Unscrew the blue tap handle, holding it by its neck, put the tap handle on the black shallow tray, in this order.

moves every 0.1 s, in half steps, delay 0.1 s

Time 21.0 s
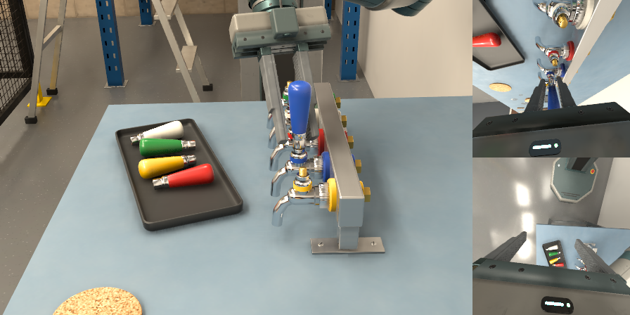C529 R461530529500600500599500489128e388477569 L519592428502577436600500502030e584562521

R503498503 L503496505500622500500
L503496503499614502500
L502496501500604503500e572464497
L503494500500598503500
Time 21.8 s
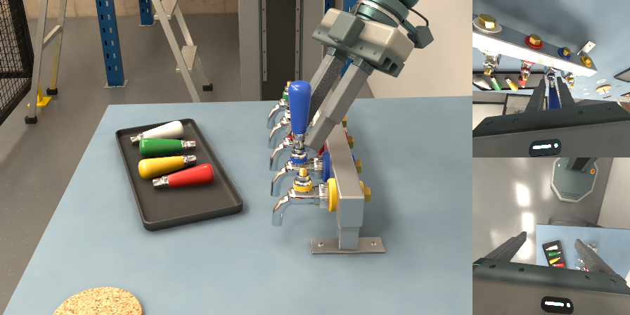C529 R461530529500600500599500489128e388477569 L520592428445578470548500412030e605554520

L499494504497558503478
L498494506497536503500
hold
L501496506500508500500
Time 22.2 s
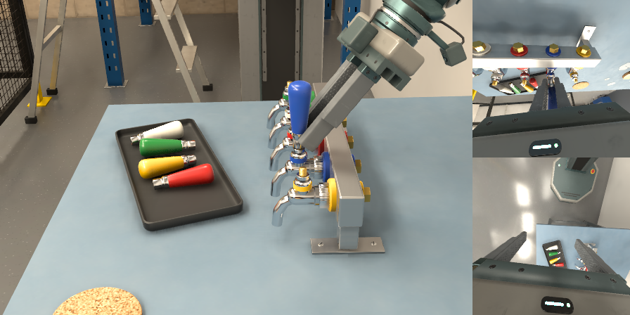C529 R461530529500600500599500489128e388477569 L520591428436576488518500402018e595546515

hold
L501496506498488499500
L501498506498468499500
L501498506500446500500
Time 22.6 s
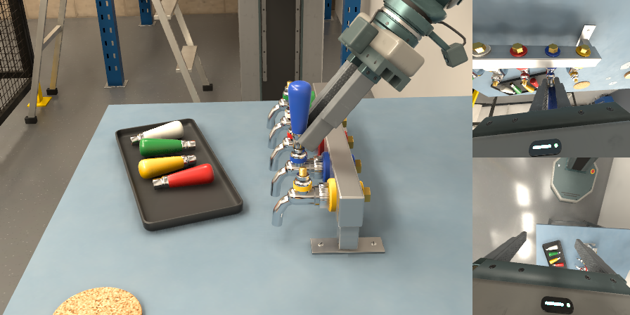C529 R461530529500600500599500489128e388477569 L520591428438577485523500403018e597548516

L499498507500430500500
L499496507499420502500
L498496506500416503500
L498496506499414504500
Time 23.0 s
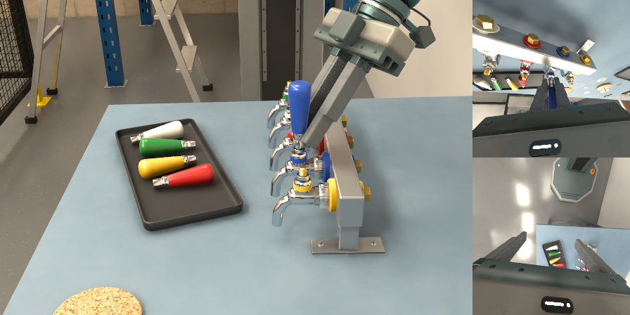C529 R461530529500600500599500489128e387477569 L520591428448577463556499417018e605554520

L498496506499410504500
L498496506499402504500
L498496506500396503500
L496496505499392504500
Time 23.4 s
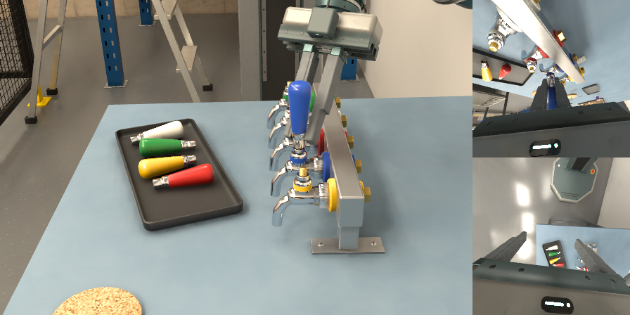C529 R461530529500600500599500489128e388477569 L519591429478577440593498464018e599560521

L497496503499390504500
L499496504499390504500
L500496503499394504500
L502496501497398503500
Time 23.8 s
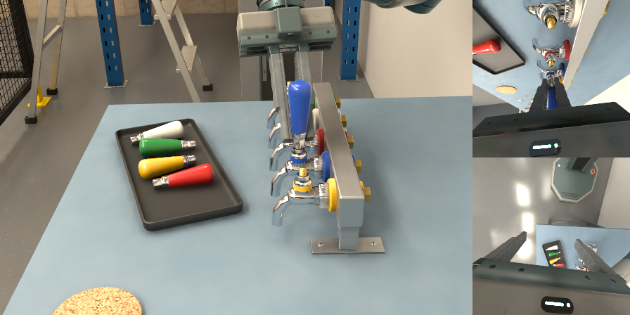C529 R461530529500600500599500489128e388477569 L519591429516577438597499524018e575559520

L502496501497410503500
L503496503499426502500
L502496504499448502500
L503492505497470500500
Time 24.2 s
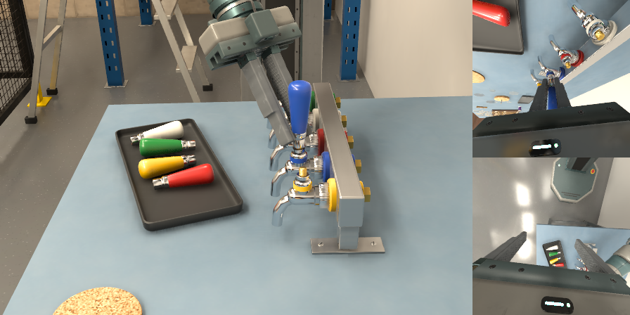C529 R461530529500600500599500489128e388477568 L519591428541577451577500564018e552549521

L503490505497486500500
hold
hold
hold
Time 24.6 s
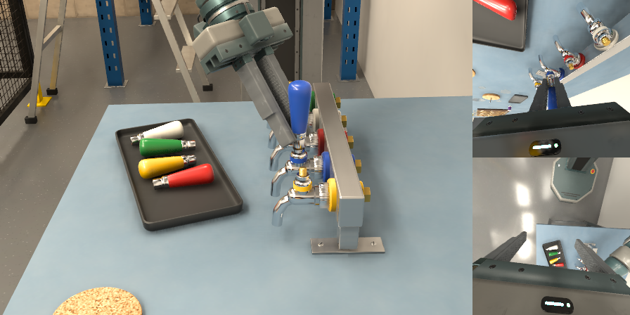C529 R461530529500600500599500489128e388477568 L519591428544577453573500568018e549547522

L505490504
hold
L505490504500502500512
L505494504500516500500e532510493
L502500504500536500500
